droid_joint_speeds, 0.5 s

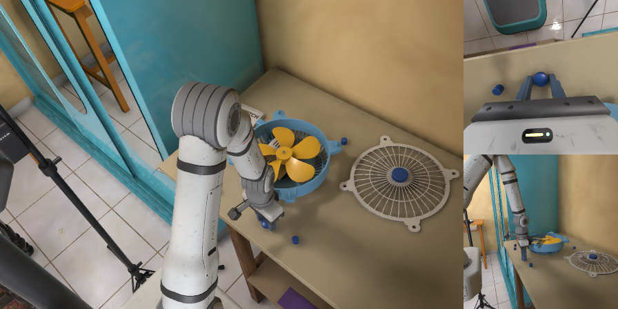R joints -21 32 134 1 13 -155, 405 133 15, 1 0 -100, 9 100 1, 35. Torso joints 521. Camera 20 -334 1095, 36 51 -78, 68 -72 -16

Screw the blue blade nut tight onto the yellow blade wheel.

[0.00, -0.04, 0.01, 0.00, 0.03, 0.00, 1.00, 0.000]
